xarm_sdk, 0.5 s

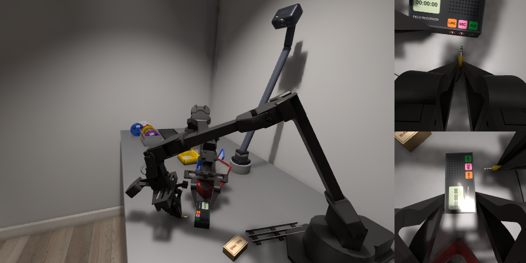R 291 203 20, 28 53 -80, 90 -44 2, 43. L 383 219 19, -33 16 -93, 42 91 0, 6. Camera 532 647 408, -39 -88 -27, -92 39 7
right.set_servo_cartesian([291.1, 203.1, 19.8, 178.9, -36.9, 64.4])
right.set_gripper_position(560)
left.set_servo_cartesian([383.0, 218.5, 19.2, 179.7, -21.6, 155.2])
left.set_gripper_position(83)

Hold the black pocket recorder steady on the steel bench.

right.set_servo_cartesian([291.1, 203.5, 19.7, 178.9, -37.1, 64.3])
right.set_gripper_position(430)
left.set_servo_cartesian([377.8, 219.7, 19.0, 179.7, -21.6, 155.2])
left.set_gripper_position(0)
